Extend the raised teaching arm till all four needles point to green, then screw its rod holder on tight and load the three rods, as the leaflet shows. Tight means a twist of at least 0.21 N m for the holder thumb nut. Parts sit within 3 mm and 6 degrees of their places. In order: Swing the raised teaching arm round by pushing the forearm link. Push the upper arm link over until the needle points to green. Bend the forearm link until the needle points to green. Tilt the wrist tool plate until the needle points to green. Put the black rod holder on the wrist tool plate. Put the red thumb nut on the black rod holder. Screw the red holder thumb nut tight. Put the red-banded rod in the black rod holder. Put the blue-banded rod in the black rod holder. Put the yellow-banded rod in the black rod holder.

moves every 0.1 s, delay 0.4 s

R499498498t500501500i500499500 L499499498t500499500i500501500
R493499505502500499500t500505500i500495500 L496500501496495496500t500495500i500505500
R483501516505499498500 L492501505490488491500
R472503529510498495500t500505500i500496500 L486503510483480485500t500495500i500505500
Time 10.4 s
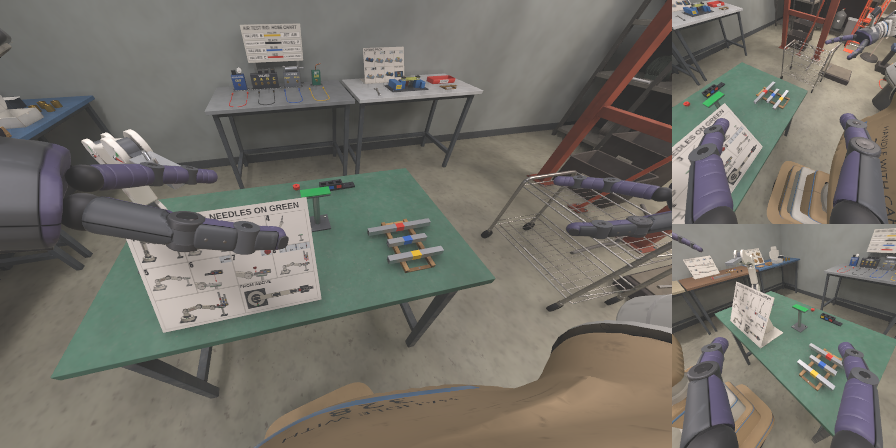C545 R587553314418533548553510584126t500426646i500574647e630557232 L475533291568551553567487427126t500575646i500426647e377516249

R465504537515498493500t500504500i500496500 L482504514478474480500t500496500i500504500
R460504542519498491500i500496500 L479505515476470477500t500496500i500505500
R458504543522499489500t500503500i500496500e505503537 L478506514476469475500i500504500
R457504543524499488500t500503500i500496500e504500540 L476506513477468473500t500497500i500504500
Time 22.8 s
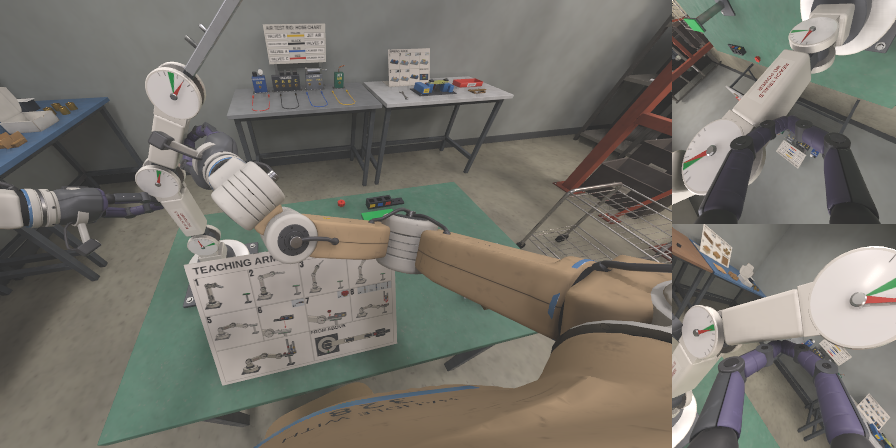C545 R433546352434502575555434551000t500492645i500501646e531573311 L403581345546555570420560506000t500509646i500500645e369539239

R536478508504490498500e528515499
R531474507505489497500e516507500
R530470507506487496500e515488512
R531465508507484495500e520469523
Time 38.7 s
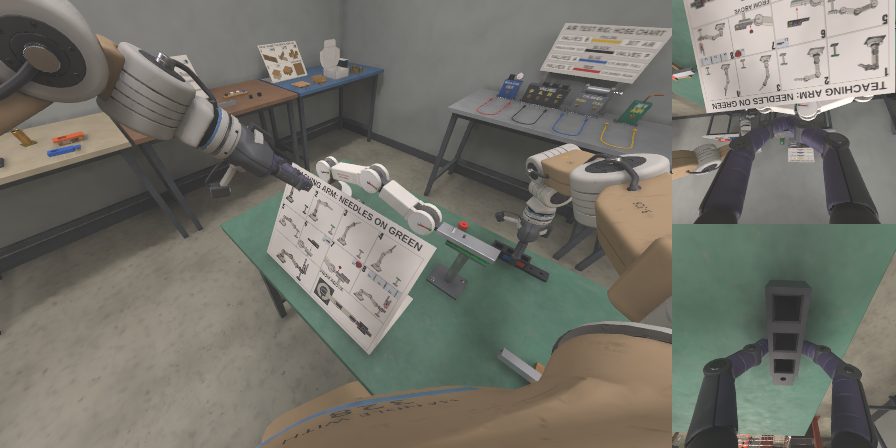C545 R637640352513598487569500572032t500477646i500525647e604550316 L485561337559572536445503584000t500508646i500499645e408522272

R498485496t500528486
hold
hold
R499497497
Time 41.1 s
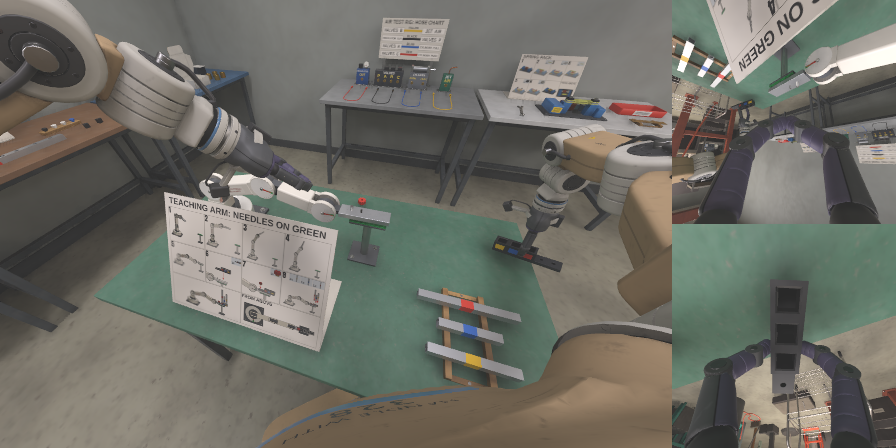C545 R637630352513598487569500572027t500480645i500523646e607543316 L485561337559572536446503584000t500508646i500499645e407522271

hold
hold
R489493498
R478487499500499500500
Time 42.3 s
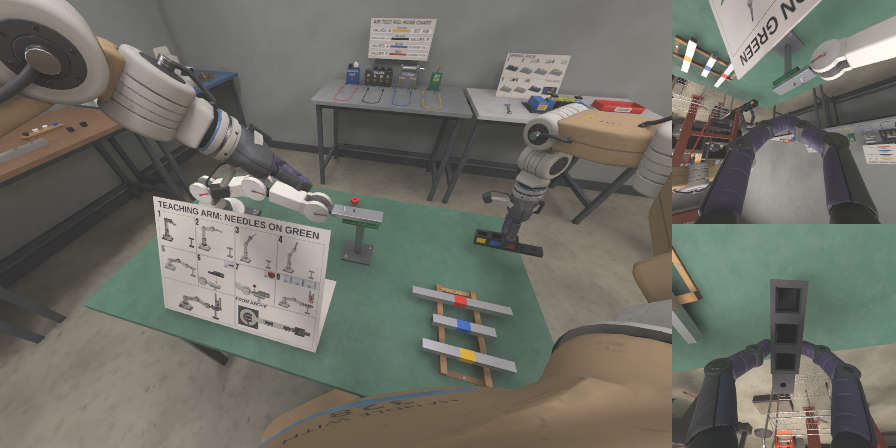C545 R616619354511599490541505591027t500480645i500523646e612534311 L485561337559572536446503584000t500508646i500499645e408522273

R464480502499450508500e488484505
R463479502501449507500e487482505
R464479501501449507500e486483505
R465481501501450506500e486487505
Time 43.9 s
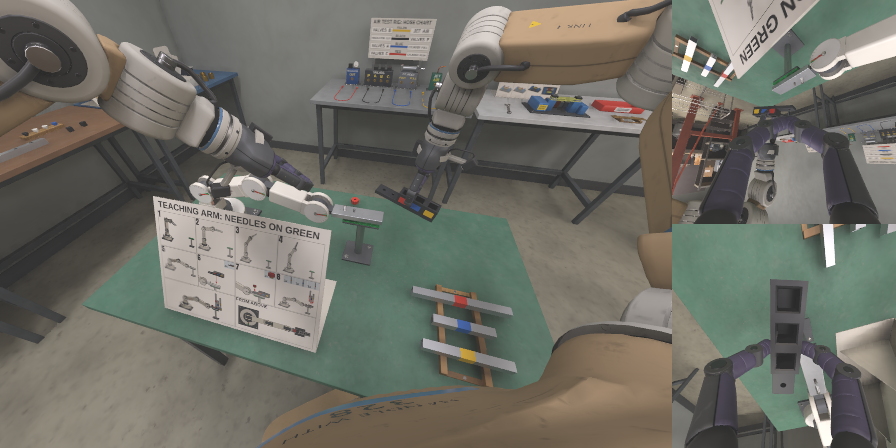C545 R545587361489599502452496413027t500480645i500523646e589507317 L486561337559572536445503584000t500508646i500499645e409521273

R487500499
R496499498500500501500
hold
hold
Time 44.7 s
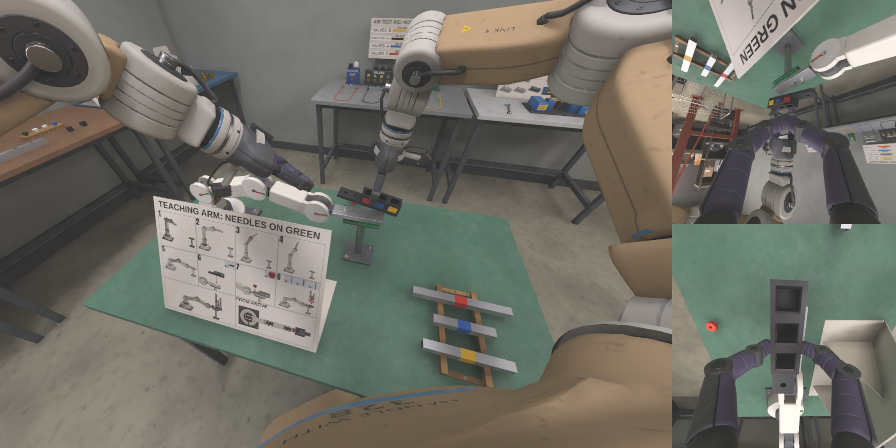C545 R524588363487599502472498404027t500480645i500523646e572507322 L486561337559572536445503584000t500508646i500499645e409521273

R501498499
R501498499
hold
hold
hold
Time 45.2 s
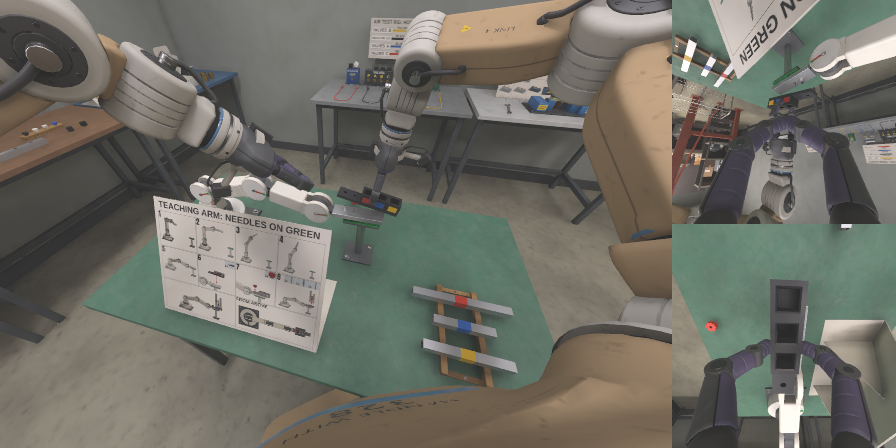C545 R524588363486599502471498404027t500480645i500523646e572507322 L486561337559572536445503584000t500508646i500499645e409521273

R499498497500500498500
R499498495499500496500
R498497494499499494500
R498497494498499493500
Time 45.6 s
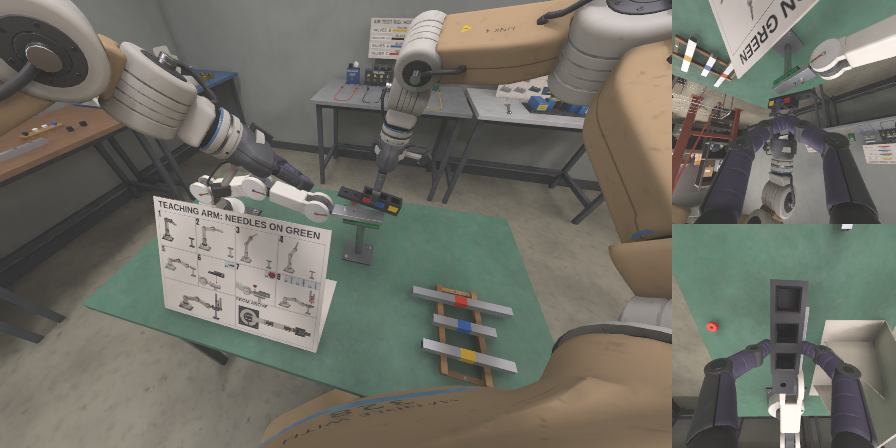C545 R525588363486599502471498404027t500480645i500523646e572507322 L486561337559572536445503584000t500508646i500499645e409521273

R498497494498499493500
R498497494498499493500
R499498494498499494500t500527487i500457476
R498499494498500494500
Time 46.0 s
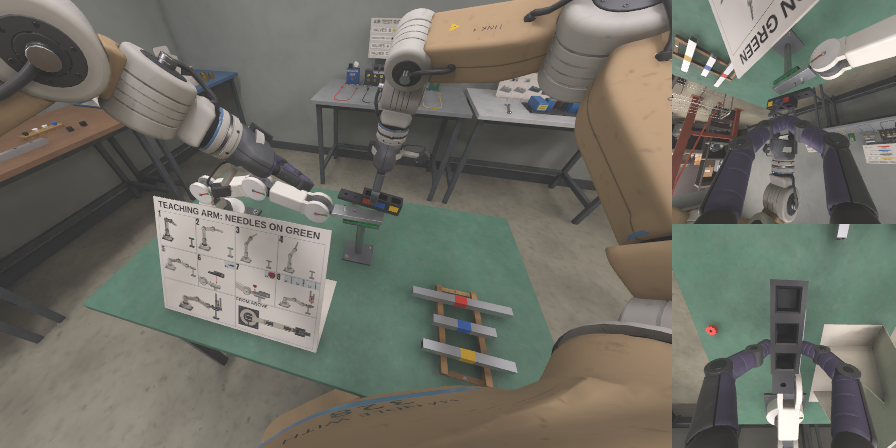C545 R524588362493600501472499404027t500480645i500523646e568506322 L486561337559572536445503584000t500508646i500499645e409521273

R499501495499500495500
R499502496
R500503497500500499500
R501504498
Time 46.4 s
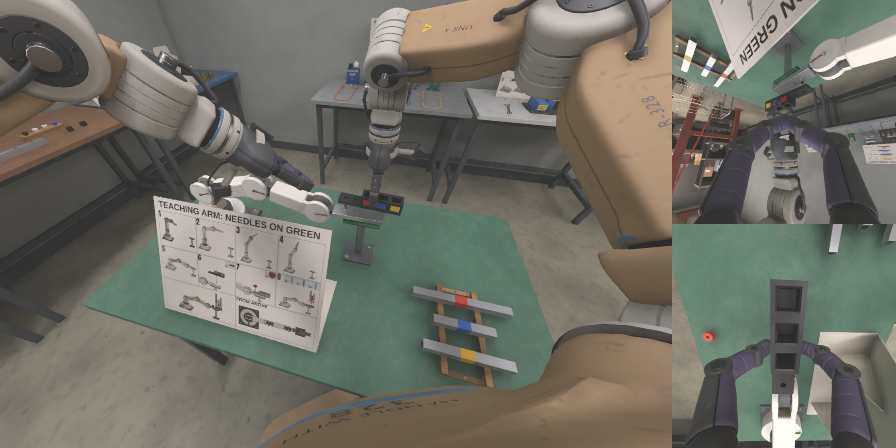C545 R524588360502600497473498404027t500480645i500523646e560505321 L486561337559572536445503584000t500508646i500499645e409521273

R500503498
R500502499
R499501499
R499500497
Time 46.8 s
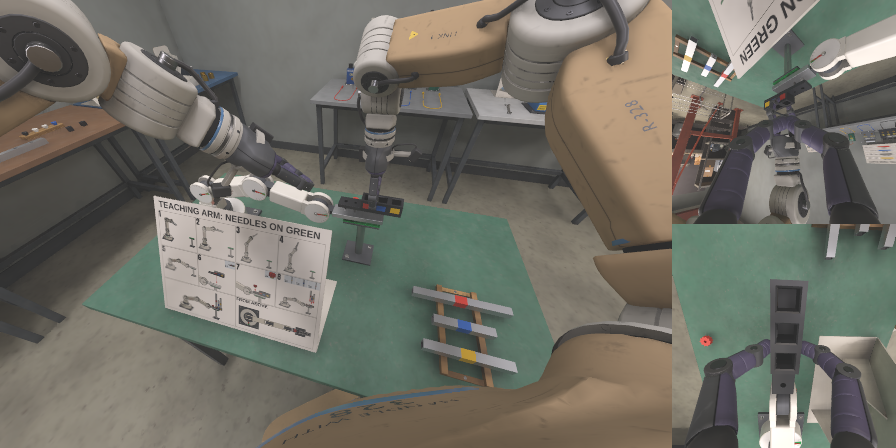C545 R524589360506600496473498404027t500480645i500523646e556506321 L486561337559572536445503584000t500508646i500499645e409521273

R499499496
R500499496
R500500497
R500502498
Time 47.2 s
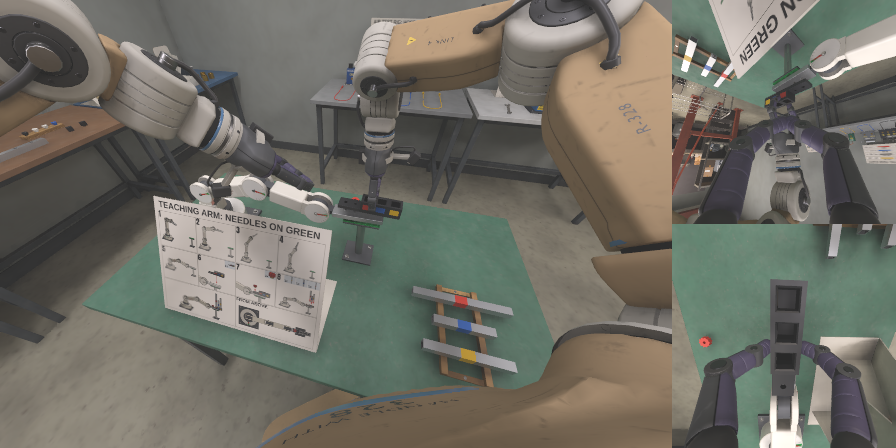C545 R524591360506600496473498404027t500480645i500523646e556507322 L486561337559572536445503584000t500508646i500499645e409521273

R500503499
R500503499
R500503498
R500503498
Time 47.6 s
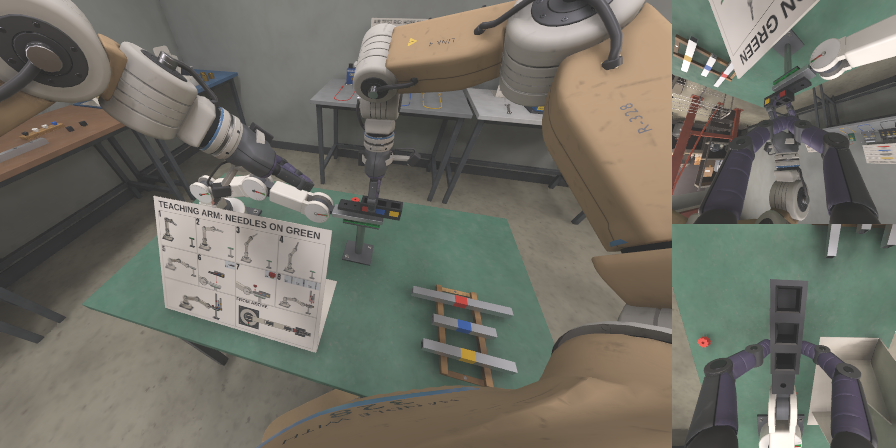C545 R524592359506600496473498404027t500480645i500523646e556507322 L486561337559572536445503584000t500508646i500499645e409521273

R499503498
R499502497
R499502496
R500503496
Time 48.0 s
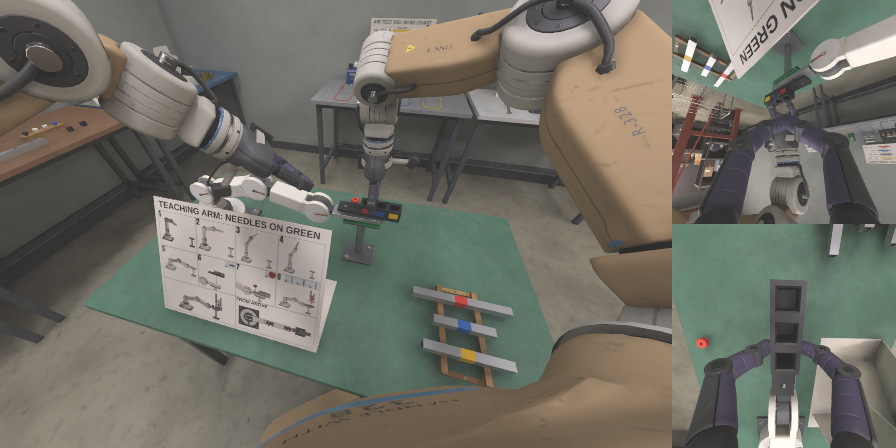C545 R524594360506600496473498404027t500480645i500523646e556508322 L486561337559572536445503584000t500508646i500499645e409521273

R500503497
hold
hold
hold
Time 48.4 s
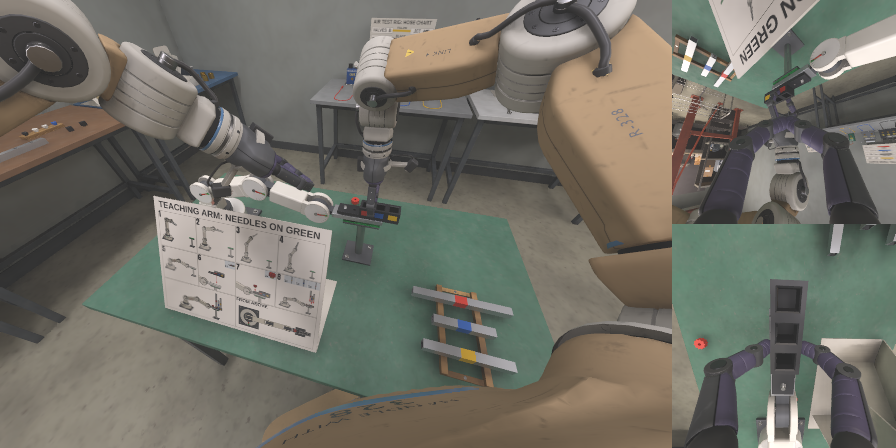C545 R524595359506600496473498404027t500480645i500523646e556509323 L486561337559572536445503584000t500508646i500499645e409521273

R500498498
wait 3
R500500498t500517493i500472488
R501500498t500503499i500495499
R501500497t500498500i500501500
Rt500497500i500503500
R500499498t500491500i500508500
R500495498t500487500i500511500
R499486498t500489501i500508501
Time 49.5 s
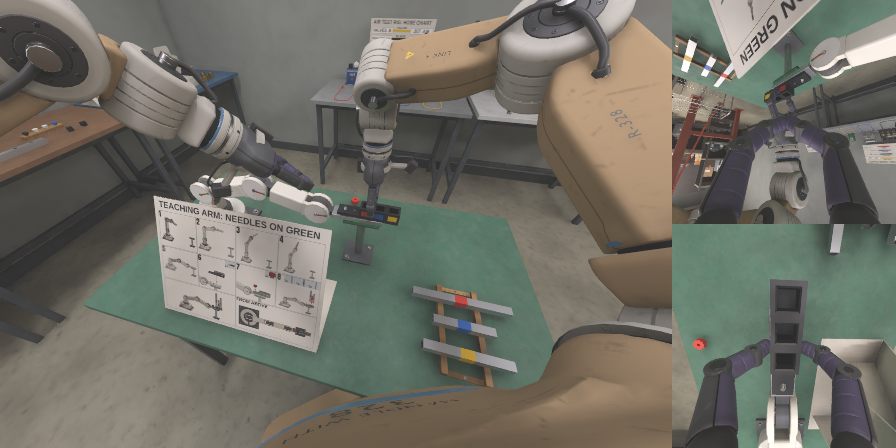C545 R524596359506600497473498404029t500479645i500524646e557510323 L486561337559572536445503584000t500508646i500499645e409521273

R501477498t500495501i500504501
R511472498
R525471497i500499500
R542483495500497500500
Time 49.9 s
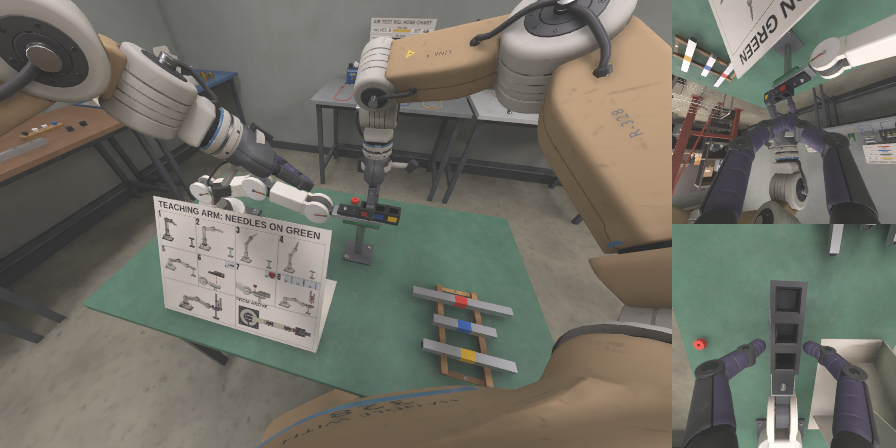C545 R524595359506600496473498404048t500468645i500532646e557509323 L486561337559572536445503584000t500508646i500499645e409521272

R554496493500493501500
R558506493499489501500
R558511494500487501500
R555515494500485501500e543506490
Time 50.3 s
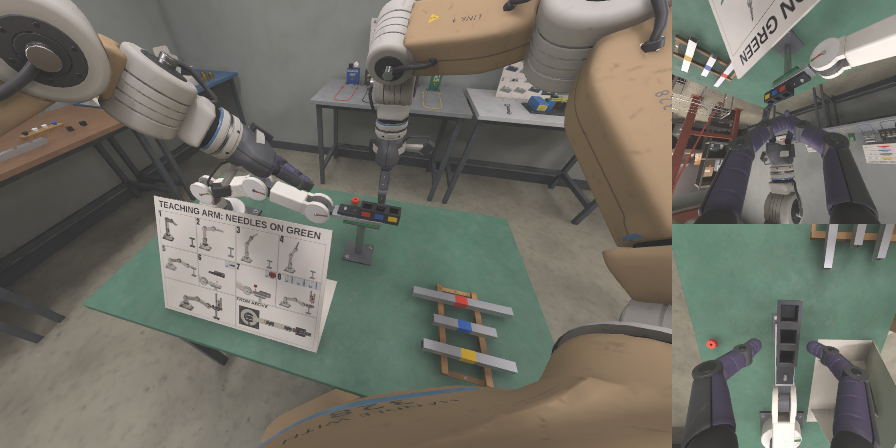C545 R531584359506600497474499404053t500465646i500535647e561503320 L486561337559572536446503584000t500508646i500499645e409521273

R554517493500484501500
R553518493500484501500
R553520494501483501500e539522489
R553521494501483501500e536526489
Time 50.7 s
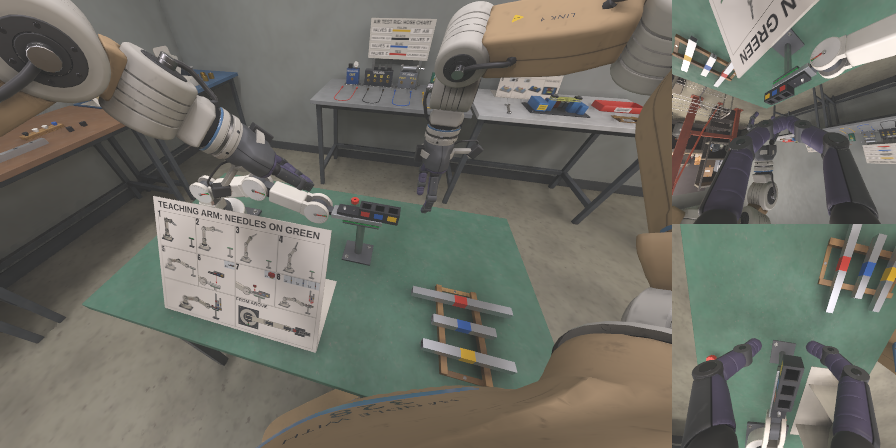C545 R556588357504600498490498400052t500465646i500534647e583503317 L486561337559572536445503584000t500508646i500499645e409521273

R555522494501484501500e534528487
R552522495501486500500e529529487
R553523494501486500500e526532487
R553523494501489500500e521528487
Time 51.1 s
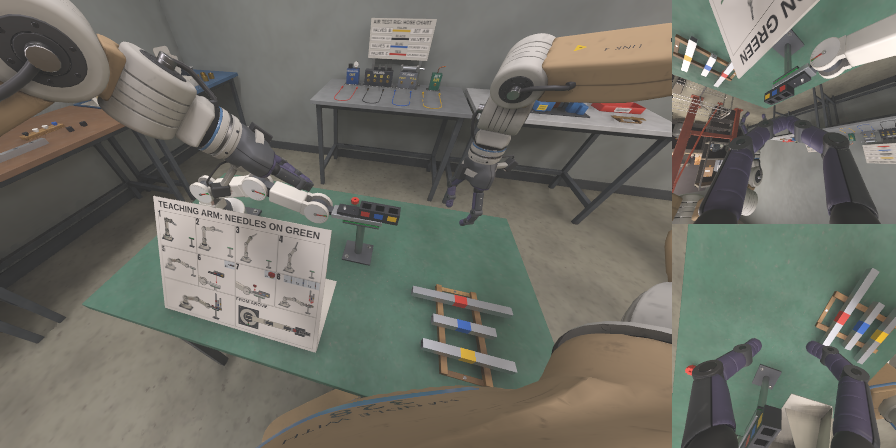C545 R579597355501600499516499401052t500465646i500534647e602509312 L486560337559572536445503584000t500508646i500499645e409521273

R554524494501493499500e516526489
R553523495501496499500e510521493
R551522495e505517497
R552523495e502516501
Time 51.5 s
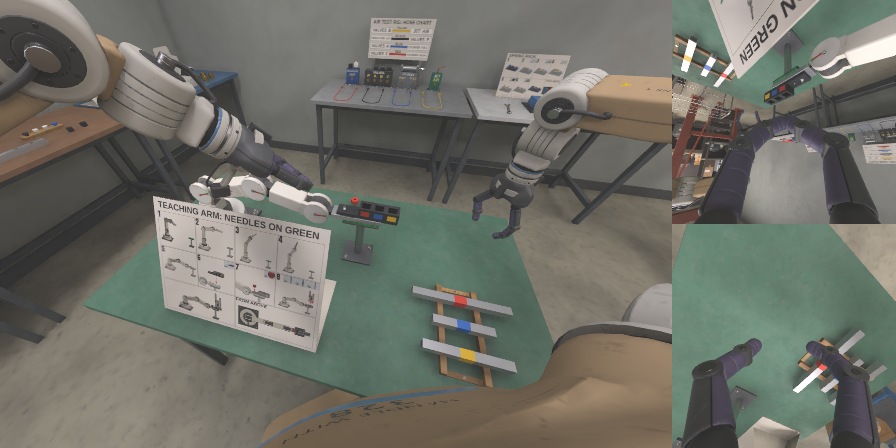C545 R602607353499600499536500407052t500465646i500534647e616522305 L485561337559572536445503584000t500508646i500499645e408522273

R551522496e495517508
R547521496
R540518497
R531513498
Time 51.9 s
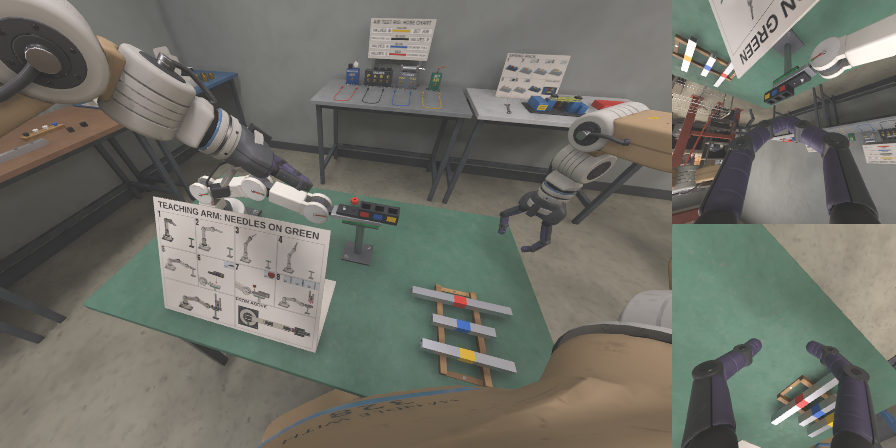C545 R625619351499600500541500409052t500465646i500534647e622532300 L485561337559572536445503584000t500508646i500499645e408522273

R521508498e484518517
R509503499
hold
hold
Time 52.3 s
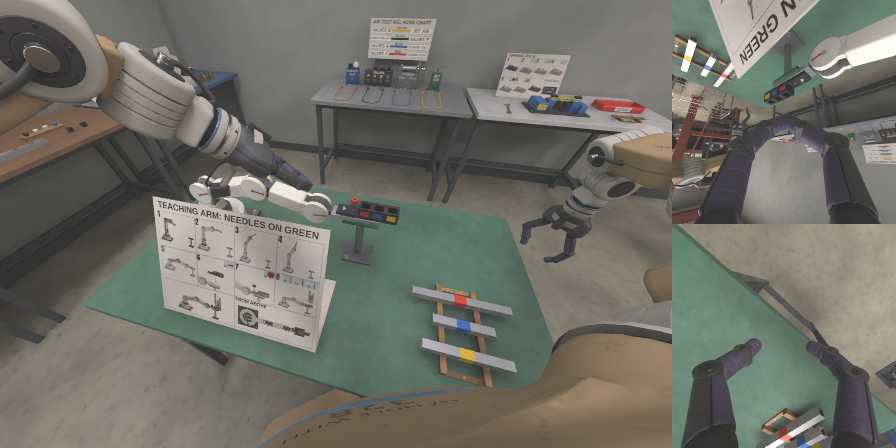C545 R645628349499600499541500409052t500465646i500534647e619538304 L485561337559572536445503584000t500508646i500499645e408522273

hold
hold
hold
hold
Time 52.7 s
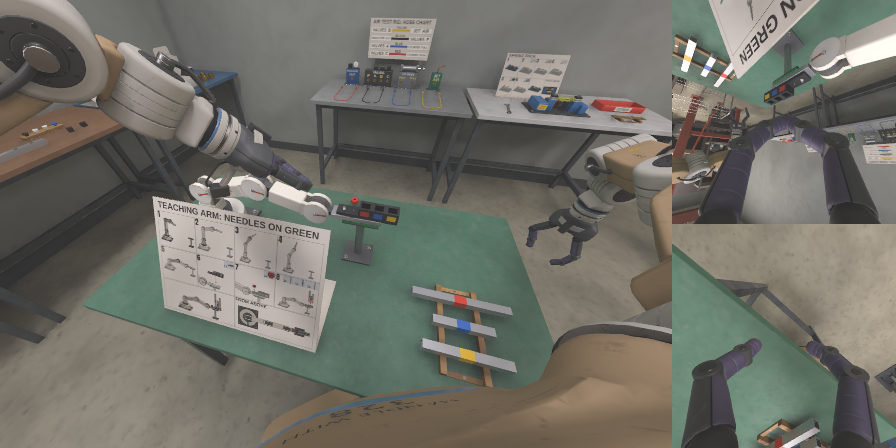C545 R650630349500600500541500409052t500465646i500534647e615543308 L485561337559572536445503584000t500508646i500499645e408522272

R497497498
hold
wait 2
R498498497 B502501503
B507506513
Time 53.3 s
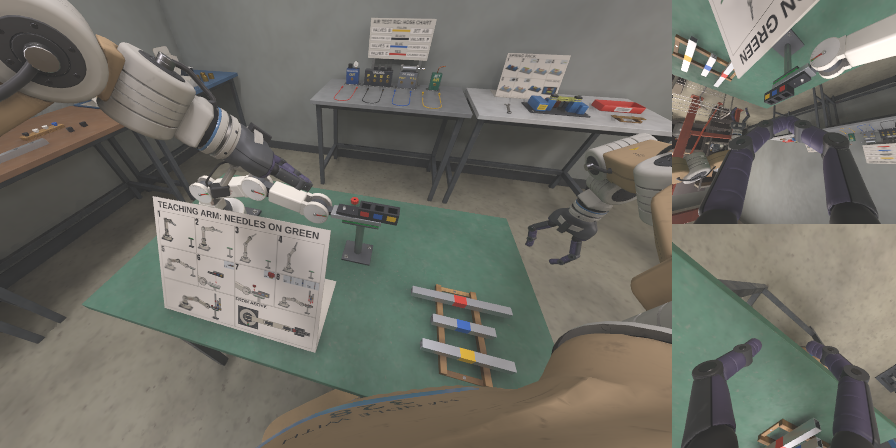C545 R649630350500600500541500409052t500465646i500534647e615543308 L485561337559572536445503584000t500508646i500499645e408522273

B515513527
B523519541
B528524552
B533529562
B537533569
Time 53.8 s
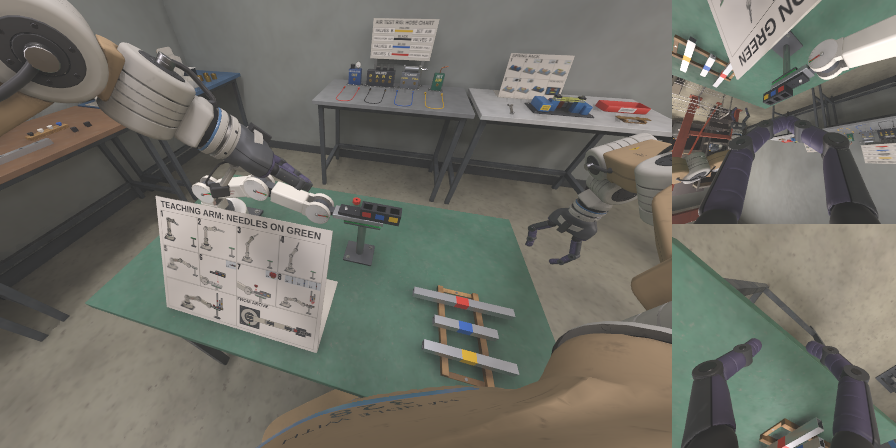C545 R649630350500600500541500409052t500465646i500534647e614542309 L485560337559572536445502584000t500508646i500499645e407522273

B539534572
B539533571
B537533569
B533529561
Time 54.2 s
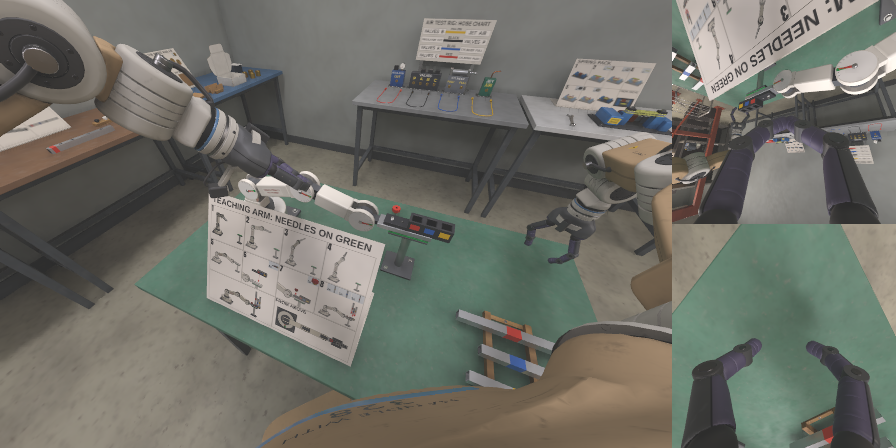C545 R648630350500600500541500409052t500465646i500534647e614542308 L484561338559572536445503584000t500508646i500499645e407522272

B529525553
B522519541
B516513529
B508506513
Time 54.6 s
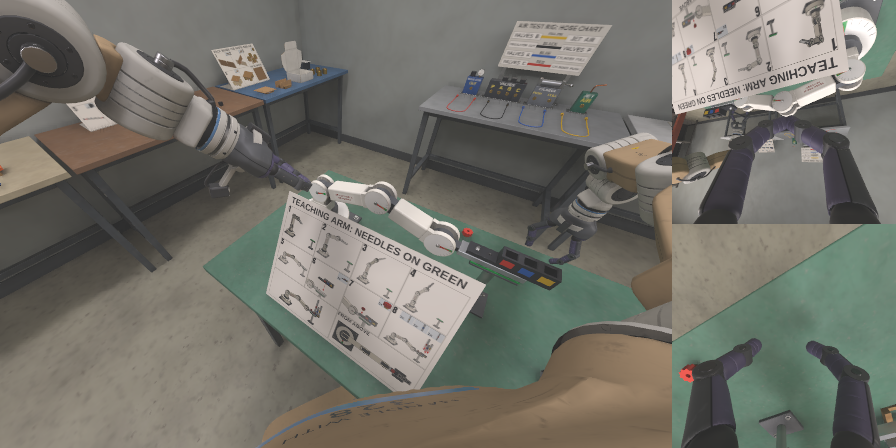C546 R649630349500600500541500409052t500465646i500534647e616542307 L485561337559572536445503584000t500508646i500499645e408522272

hold
hold
hold
hold
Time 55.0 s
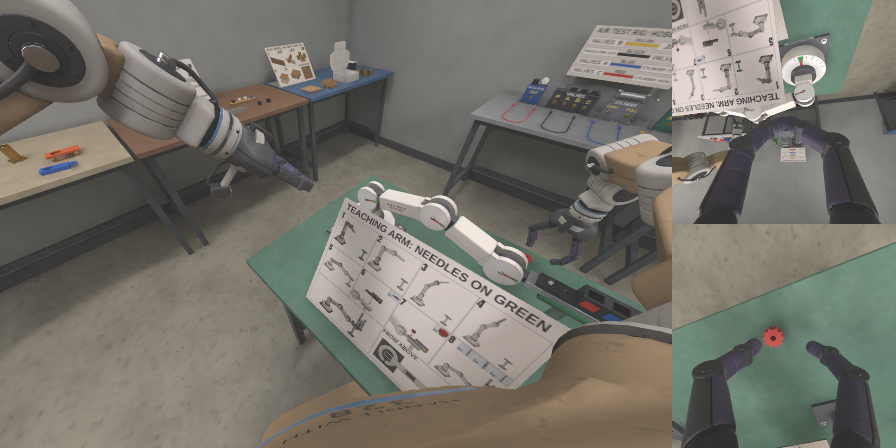C545 R650630349500600500541500409052t500465646i500534647e615543309 L486560337559572536446503584000t500508646i500499645e408521272

hold
hold
hold
R497504498500508500500t500504500i500496500
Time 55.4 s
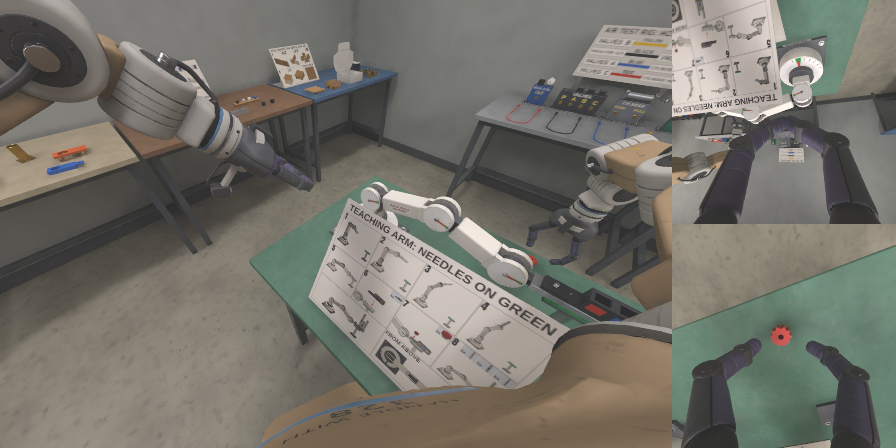C545 R649630350500600500541500409052t500465646i500534647e615543308 L486560337559572536446503584000t500508646i500499645e408521273

R495510499500516500500t500505500i500495500 L499499498
R495515499500517500500t500505500i500495500
R496518499500515499500t500503499i500496499
R497515498500508499500t500513497i500481495
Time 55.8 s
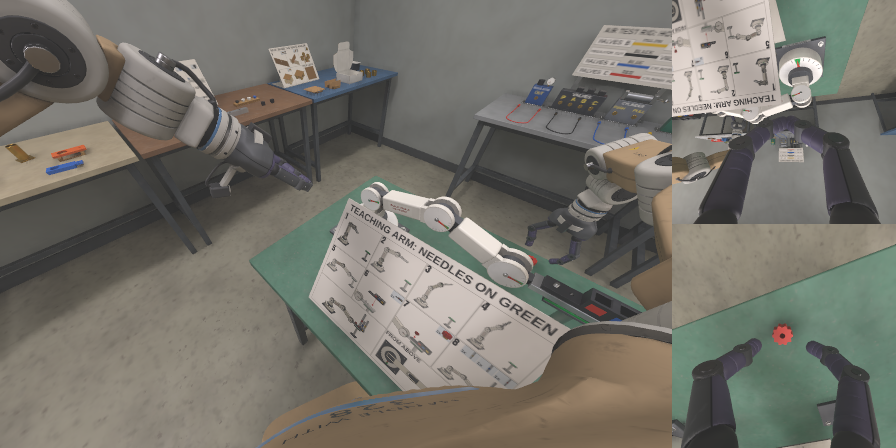C545 R649630350500600500541500409052t500465646i500534647e615542308 L485561337559572536445503584000t500508646i500499645e408522272

R498511497500503500500t500506499i500491498
R499505498t500514496i500481494
Rt500494502i500508503
Rt500493502i500510503
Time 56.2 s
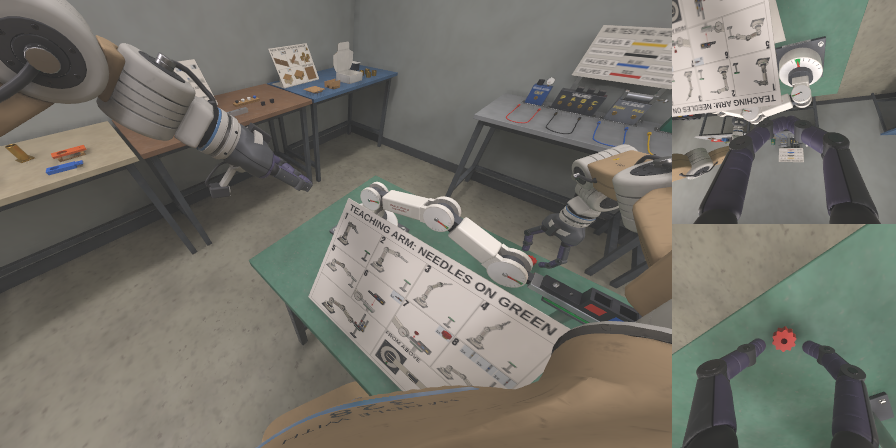C545 R648637350500600500519500402042t500470646i500529647e613547310 L485561337559572536445503584000t500508646i500499645e408522273

Rt500492502i500511503
Rt500503500i500498501
R498497497i500495500
R497497497
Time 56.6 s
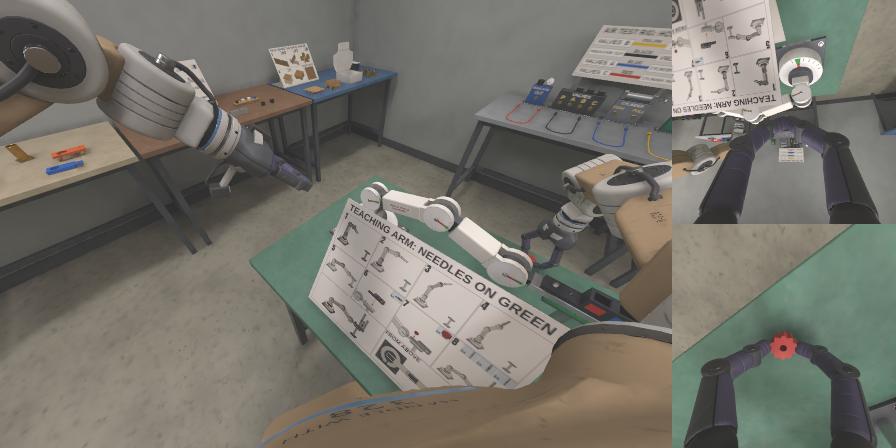C545 R648640351500600499517499401026t500478645i500520644e611551311 L485561337559572536445503584000t500508646i500499645e408522273

Rt500505500i500494500
Rt500505500i500494499
Rt500505500i500494500
Rt500505498i500491497
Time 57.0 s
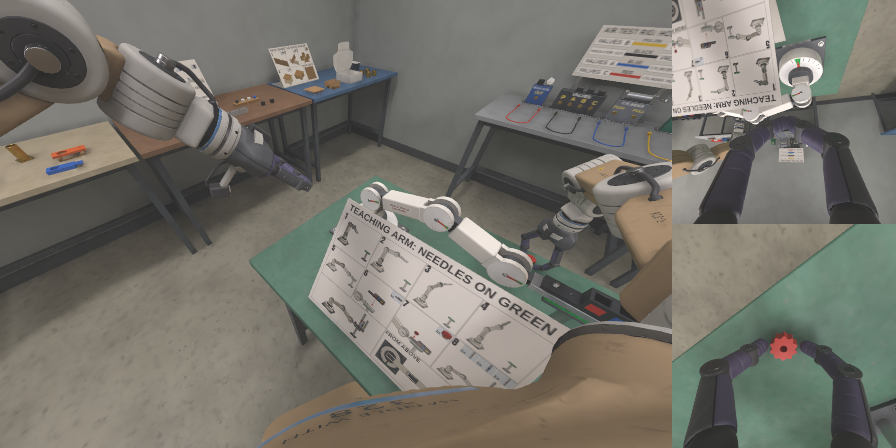C545 R648640351500600499517499401034t500475646i500525647e611551311 L485561337559572536445503584000t500508646i500499645e408522272

Rt500517493i500474489
R498496497t500527486i500460477
R498488497t500530484i500458474
R498478497i500457474
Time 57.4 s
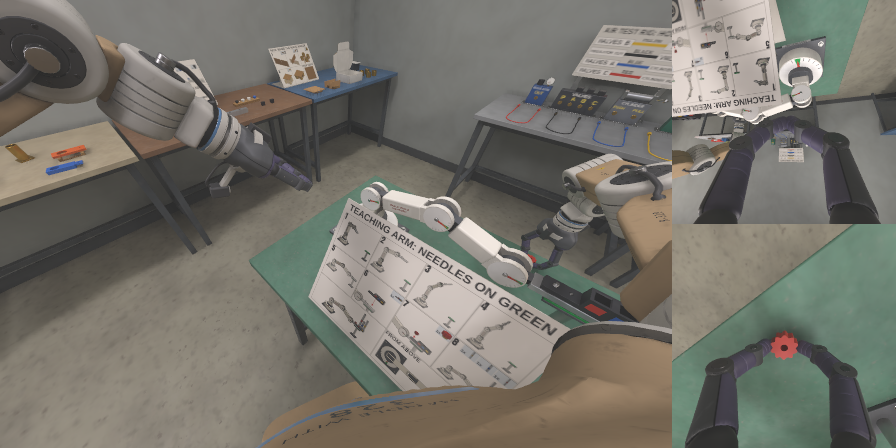C545 R648640351500600499517499401026t500479647i500521647e611550311 L485561337559572536445503584000t500508646i500499645e408522273

R498473497
R498472497t500528486
R497482497
hold
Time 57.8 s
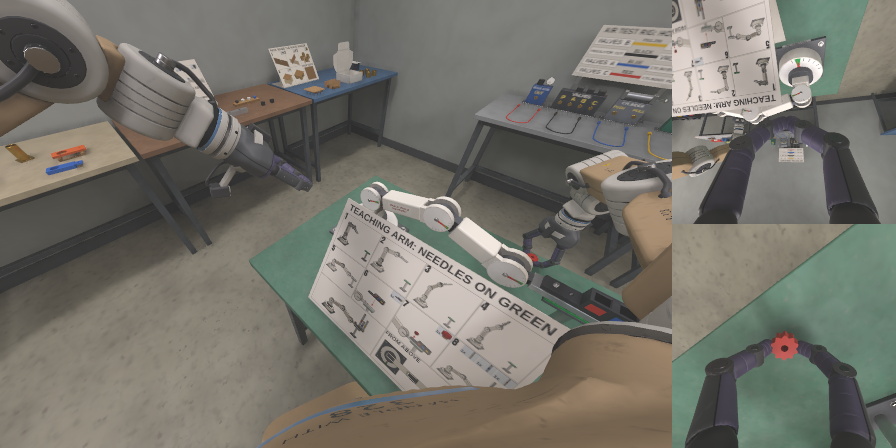C545 R648638351500600499517499401023t500481645i500520646e612549310 L485561337559572536445503584000t500508646i500499645e408522272

R498498496
hold
L499498498
R498495497e498499501 L499495498e503497501
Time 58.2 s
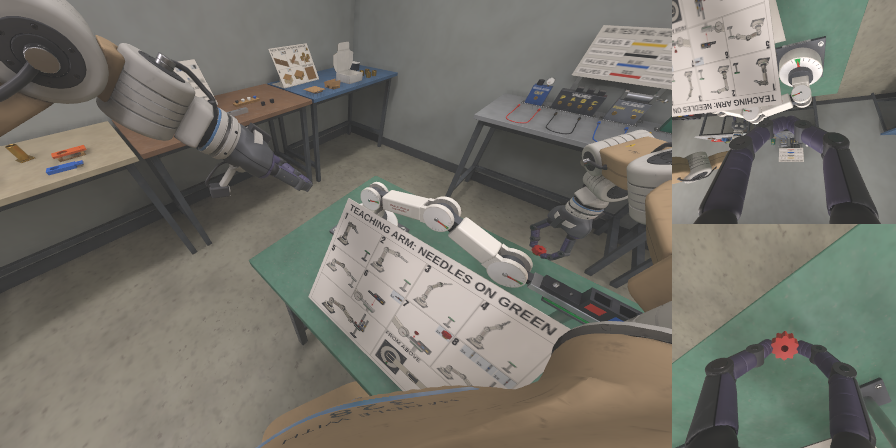C545 R648629351500600500517500401023t500481645i500520646e614543310 L485561337559572536445503584000t500508646i500499645e408522273

R498489497e498493502 L499490498e504493502
R498483497e497488502 L500484498e504488502
R498478497e497484503 L500479498e505483502
R498473497e497481503 L499475497e505480501
R498476497e497482503 L499477497e504481501
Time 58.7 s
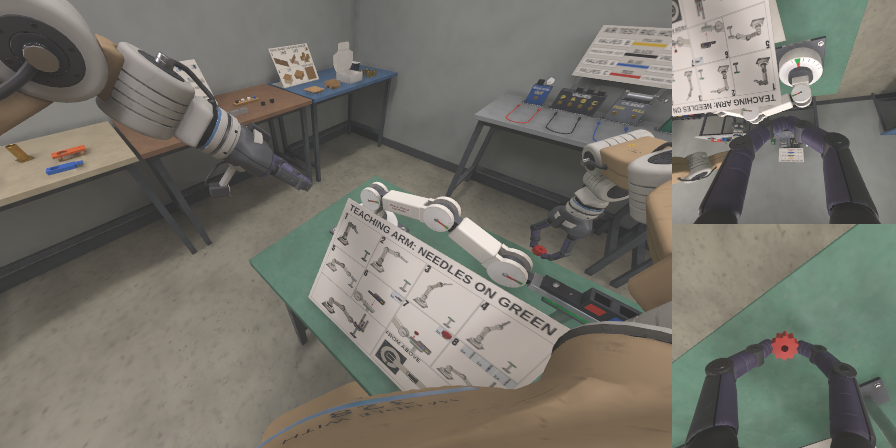C545 R648629351500600499517499401023t500481645i500520646e614543309 L485560337559572536445503584000t500508646i500499645e408521272

R498480497e497484503 L499480498e504482501
R498482497e497486503 L499482499e504484501
R498482497e497487502 L499483498e504485502
R497482497e497487502 L500484497e503485502
